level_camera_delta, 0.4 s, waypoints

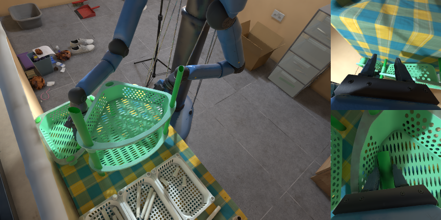R -288 896 442, 0 91 -42, -100 1 2, 38. L 28 839 653, -62 74 -25, 50 13 -86, 50. Base. Camera 922, 10 81 58, 99 -13 0

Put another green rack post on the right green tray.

R500500500500500500494 B500500500
